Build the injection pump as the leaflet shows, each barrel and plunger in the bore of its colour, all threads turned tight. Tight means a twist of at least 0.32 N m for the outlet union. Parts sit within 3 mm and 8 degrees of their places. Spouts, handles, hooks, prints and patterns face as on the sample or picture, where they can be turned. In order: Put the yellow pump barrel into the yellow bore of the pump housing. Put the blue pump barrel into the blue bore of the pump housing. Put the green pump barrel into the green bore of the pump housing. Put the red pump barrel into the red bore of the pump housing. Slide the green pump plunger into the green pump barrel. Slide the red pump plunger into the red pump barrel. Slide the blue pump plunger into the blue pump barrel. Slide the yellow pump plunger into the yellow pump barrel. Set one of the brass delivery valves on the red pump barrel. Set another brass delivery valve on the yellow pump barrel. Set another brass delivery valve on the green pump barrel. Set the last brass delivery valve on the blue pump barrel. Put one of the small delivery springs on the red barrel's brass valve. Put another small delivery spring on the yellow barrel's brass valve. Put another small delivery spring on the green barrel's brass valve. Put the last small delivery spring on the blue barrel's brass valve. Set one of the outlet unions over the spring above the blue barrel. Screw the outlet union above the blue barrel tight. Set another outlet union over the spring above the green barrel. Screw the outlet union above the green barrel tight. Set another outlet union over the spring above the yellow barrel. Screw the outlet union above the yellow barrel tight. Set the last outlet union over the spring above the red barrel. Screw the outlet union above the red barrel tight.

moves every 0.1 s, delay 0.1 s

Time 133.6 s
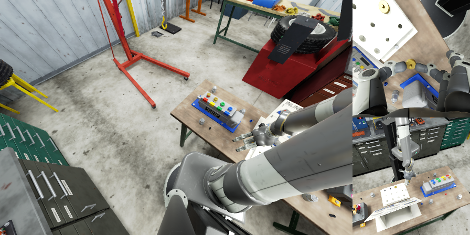C560 R617675308502600500401502490019t500477658i530595676m500519659r470595676e577524270

R476480542501495501500i500499500
R477481542501496501500t500504498m500495498
R478481543500495501500i500501499
R477482544500494500500t500503498i500503499m500496498r500502499
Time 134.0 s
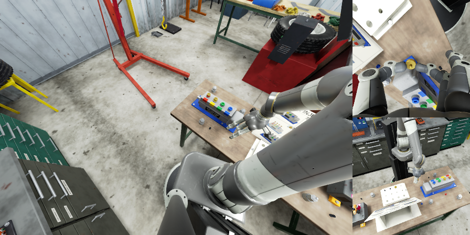C560 R607666327501600500402501483018t500477658i530594676m500519659r470595676e570523272

R477484543500494500500i500505498r500504498
R477485543501494501500i500506497r500506497
R477487544501493501500t500503499i500505497r500506497
R477489546500492500500i500504498
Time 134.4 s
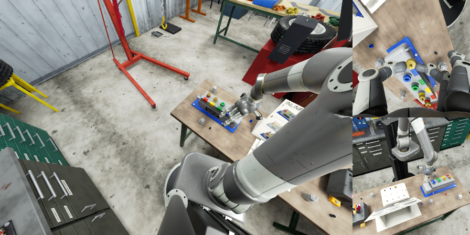C560 R596659346501600500404501473019t500477658i530599674m500519660r470599674e568524277

R478494547500492500500
R480500546501492500500
R483508540501493500500
R486513533501494500500
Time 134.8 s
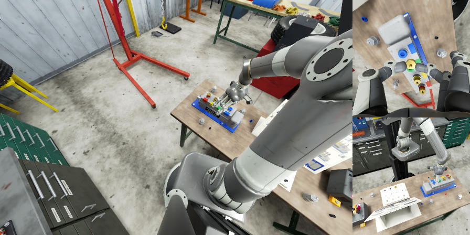C560 R587657366501600500408501462018t500477658i530603673m500519659r470602673e570528287

R491514520501496500500i500501499r500502499
R496512508i500502499
R499506501r500503499
Ri500502499m500497498r500502499
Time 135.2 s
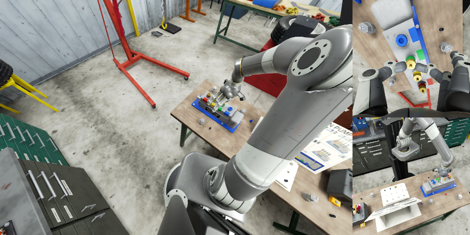C560 R583663374501600500409501458018t500477658i530604672m500519659r470603672e572533296

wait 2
Rm500496498
Rt500503498i500498501m500494497r500498501
Ri500495502r500495502
Rt500504498i500494503r500494503
Ri500494503r500494503
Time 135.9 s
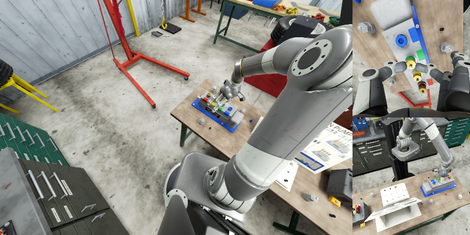C560 R583663374501600501409502458018t500477658i530603672m500519659r470603672e572533296

Ri500495503r500495503
R500500501
R501502501
R501505502
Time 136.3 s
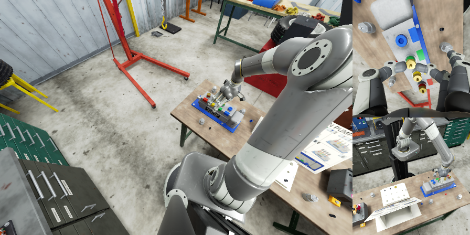C560 R583663374501600501409502458018t500477658i530597675m500519659r470597675e572533297

R501506501
R500505501i500499500r500499500
R500503500
hold
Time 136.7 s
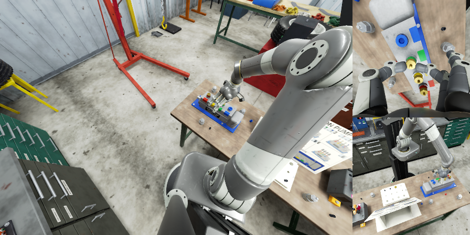C560 R583665375501600501409502458018t500477658i530596676m500519659r470596676e573534298

hold
hold
Rt500502499m500497499
Rt500501500m500499500
Rt500498500m500502500
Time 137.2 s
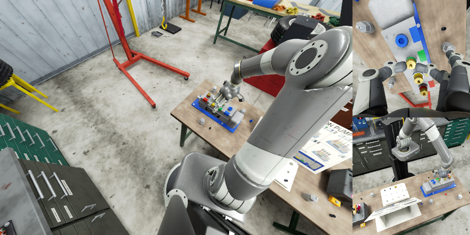C560 R584666375501600501409502458018t500477658i530595676m500519659r470595676e573534298

Rt500497500m500503500
Rt500495500m500505500
Rt500493500i500514493m500507501r500514493
Ri500520489r500517491
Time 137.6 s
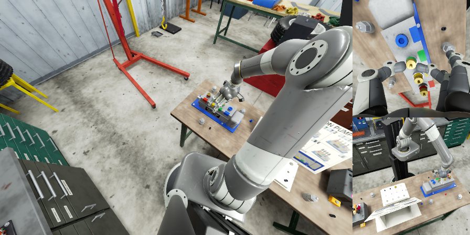C560 R584666375501600501409502458022t500476658i530595676m500521659r470595676e573534298

Ri500520488r500517490
Ri500516489m500502500r500516489
Rt500499500i500511491r500514490
Ri500508494r500510492
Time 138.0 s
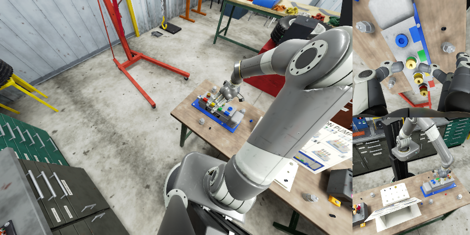C560 R584666375501600501409502458034t500470658i530616664m500527660r470614665e573534298

Rr500505496
Ri500504496r500502498
Ri500502498r500504496
Rr500503497
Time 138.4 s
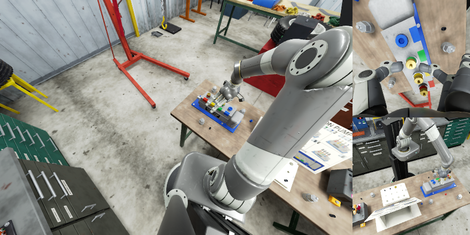C560 R584666375501600501409502458035t500469658i530623658m500528660r470622659e573534298

Rr500503497
Rr500504496
R500497500
R500493499500501500500
R502489494500502500500t500499500m500502500
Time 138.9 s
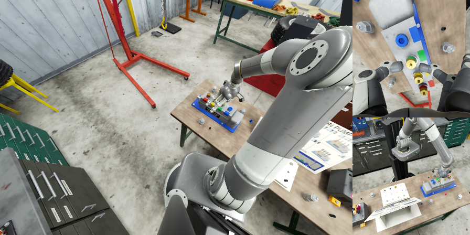C560 R584665375501600501409502458035t500469658i530624657m500528660r470622659e572534298

R507486484500504500500r500503497
R513486473500507500500m500501500
R518488463500510500500
R521493457499511501500r500503497
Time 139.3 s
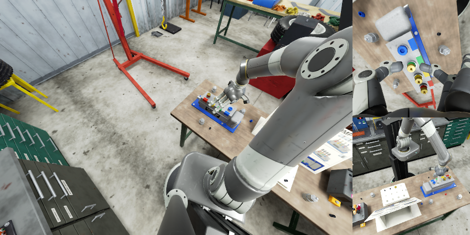C560 R588659366502600501406502466037t500469658i530624657m500529660r470621660e571530291

R524499454499511501500
R526504454500511500500
R526507455500509500500
R526509455499508500500r500503497
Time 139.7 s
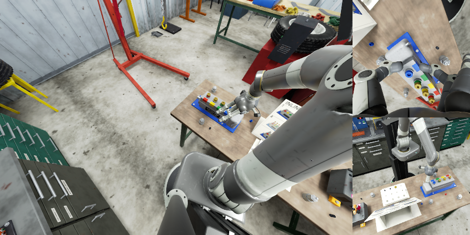C560 R598659346501600501402501482037t500469658i530624657m500529660r470621661e569525279

R527510456499507500500
R527511456499506500500
R526512456499506500500r500503497
R526512456500506499500
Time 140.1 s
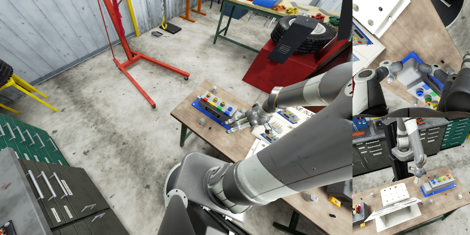C560 R609663329501600501400501491037t500469658i530624657m500529660r470619662e570523272

R526512456500506499500r500503497
R526513456499506500500r500506494
R526514456499506500500
R527515457499506499500
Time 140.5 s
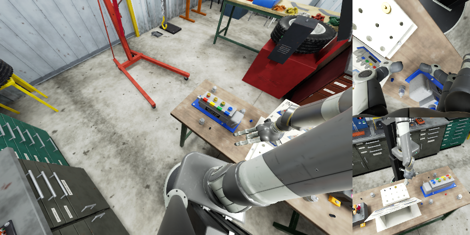C560 R622670307501600500400501501037t500468658i530624657m500529660r470618663e574523268

R526516457500507499500
R525518458500508500500
R525520458499508500500r500506495
R523523462499509500500r500503497
